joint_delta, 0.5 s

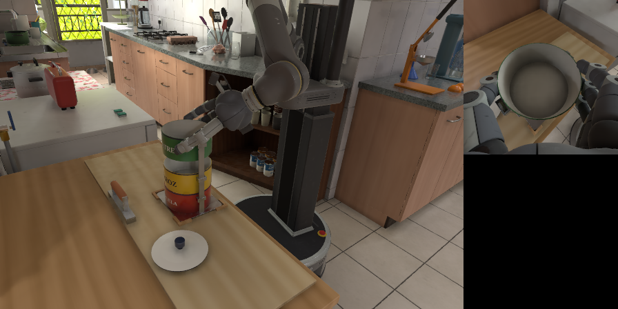R joints -29 48 37 90 128 -101 73, 604 365 218, 67 -46 -58, -57 -82 -1, 123, tips 0 -76 176, 30 68 178, 0 71 178, -30 68 178. Torso joints 790. Camera 861 1076 559, -42 -78 -46, -89 45 4

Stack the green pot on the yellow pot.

R489529482503477519522484t500529502i500485501m500483501r500484501
